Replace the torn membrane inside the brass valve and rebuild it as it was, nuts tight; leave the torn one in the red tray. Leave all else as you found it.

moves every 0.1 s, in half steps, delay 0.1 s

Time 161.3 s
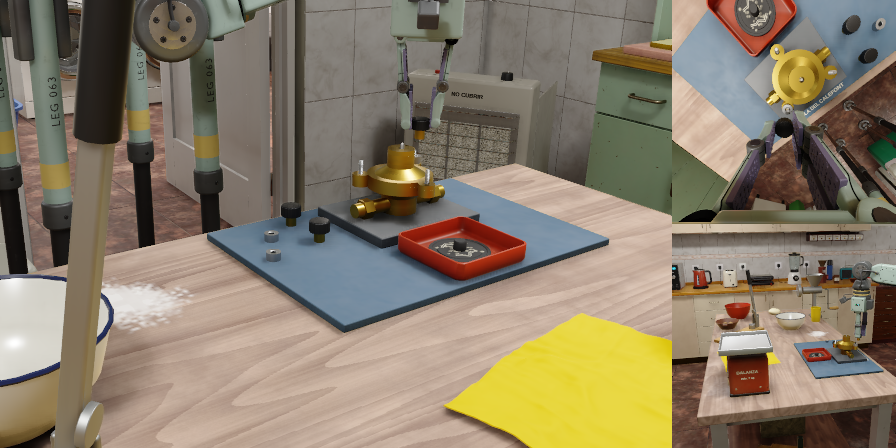C521 R531561499500600501400500509021e522514587

hold
hold
hold
R500504500
R500510500
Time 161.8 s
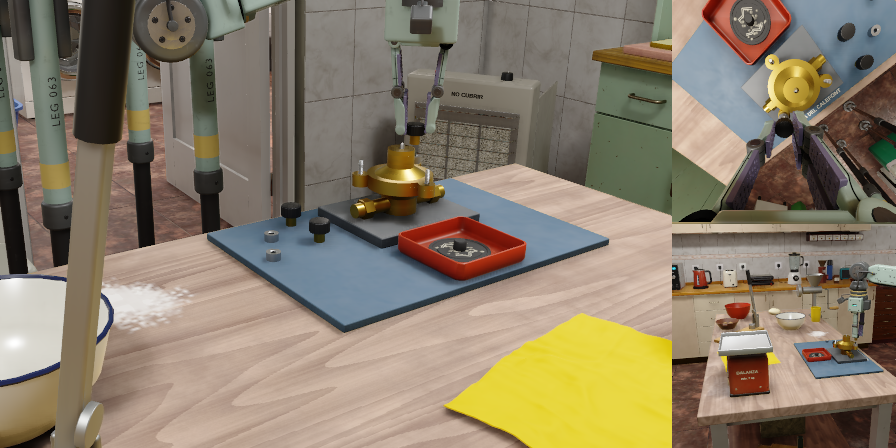C521 R530562497500600500401500511021e523514586

R500514500
R500516500
R500512500
R500506500
R500502500
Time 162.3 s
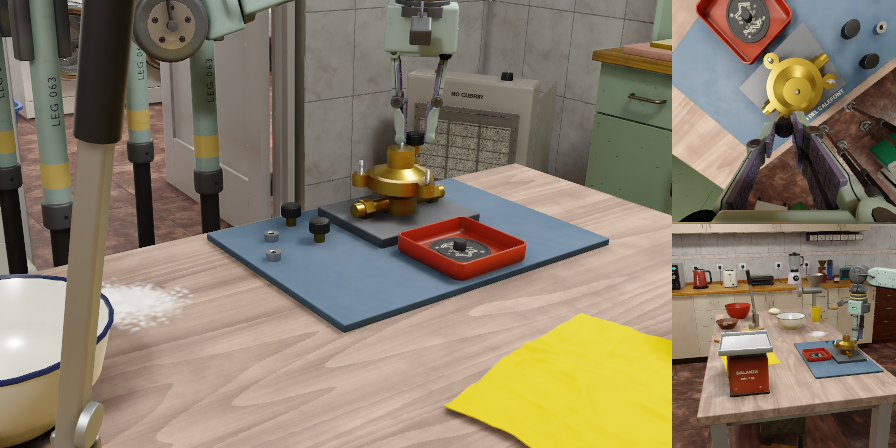C521 R530565497500600500401500511021e523516586

R500502500500504500500
R500502500500524500500
R500502500500550500500
R500502500500578500500
R500502500500598500500
